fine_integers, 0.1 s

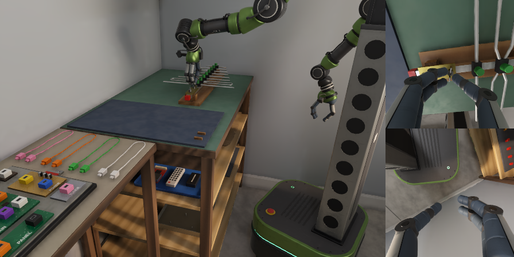R 103 -221 673, 12 0 -99, 99 0 12, 30, tips 0 -24 146, 12 23 147, -12 23 147. L 541 275 890, 1 0 -100, 18 -98 0, 8, tips 0 13 145, 12 -12 146, -12 -12 146. Base. Camera -303 1271 1260, 59 -69 -42, -76 -65 0
10303,-22110,67346,21557,21622,1317,3008,0,-2391,14551,1152,2328,14688,-1151,2328,14688,54056,27514,89029,-31271,-2901,-90,761,0,1292,14508,1152,-1206,14615,-1151,-1153,14609,0,0,0

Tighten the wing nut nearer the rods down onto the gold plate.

10307,-22104,67346,21562,21625,1326,2995,0,-2440,14617,1151,2323,14693,-1151,2323,14693,54103,27457,87942,-31213,-2907,5,358,0,992,14508,1152,-906,14615,-1151,-853,14609,-3,3,-1
